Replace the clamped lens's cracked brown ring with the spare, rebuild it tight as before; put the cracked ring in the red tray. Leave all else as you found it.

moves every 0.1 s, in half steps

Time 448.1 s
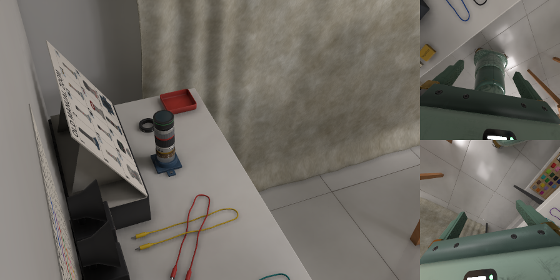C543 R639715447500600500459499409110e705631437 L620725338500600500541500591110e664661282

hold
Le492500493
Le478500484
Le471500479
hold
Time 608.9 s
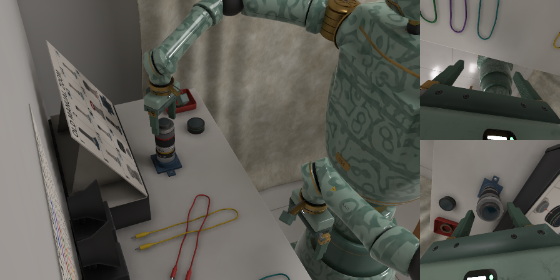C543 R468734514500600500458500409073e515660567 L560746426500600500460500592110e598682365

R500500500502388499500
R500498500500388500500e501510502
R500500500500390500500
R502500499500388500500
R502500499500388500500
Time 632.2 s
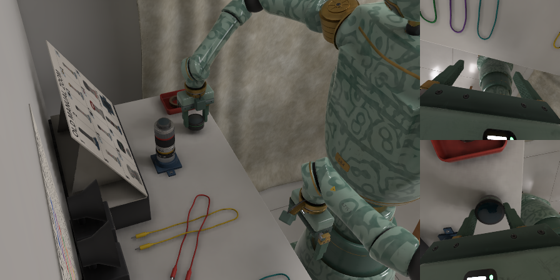C543 R490765554500600500590500543058e535672597 L560746426501600500460500592110e598682365

R485432471500430500500
R481430462499408498500
R478432459499398498500
R477432457500394500500e477482480
R476430455500394500500e475480477
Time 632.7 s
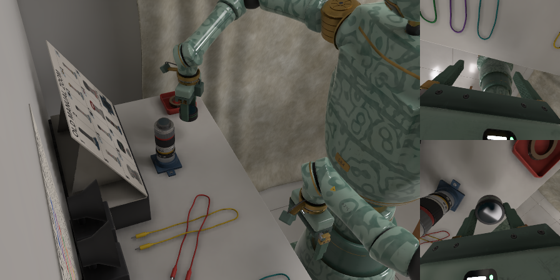C543 R485747544500600500531500595058e532668595 L560746426501600500460500592110e598682365

R477430457500394500500e477488477
R477432457500394500500e480492477
R477432457500394500500e477488473
R478432459500398500500
R481438462500406500500
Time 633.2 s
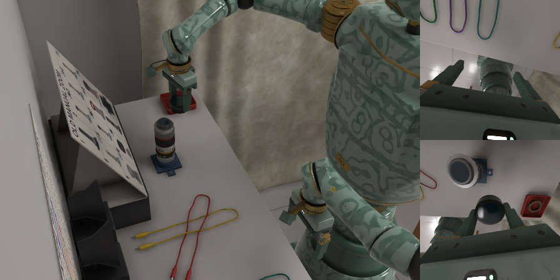C543 R479728532500600500432500573058e526665588 L560746426501600500460500592110e598682365

R484452469500426500500
R490470480500452500500
R496484491500476500500
hold
hold
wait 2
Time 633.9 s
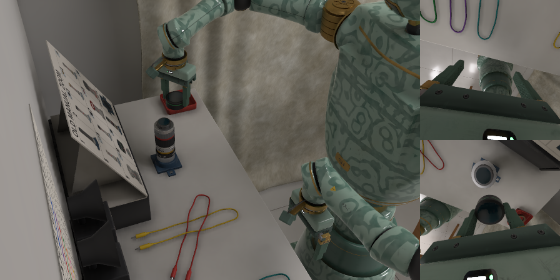C543 R477722528500600500413500549058e523664584 L560746426500600500460500592110e598682365

R496500495
R492500486
R485502474
R479504463
R475506454
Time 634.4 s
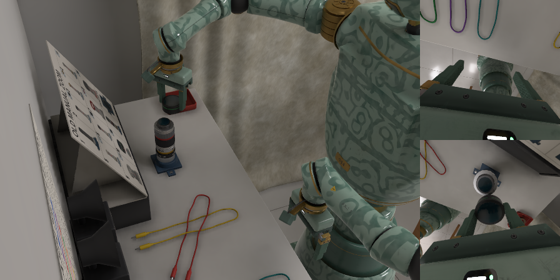C543 R473723523501600500413500549058e520664579 L560746426500600500460500592110e598682365

R474508452
R478510461
R485510474
R493508488
R498506497
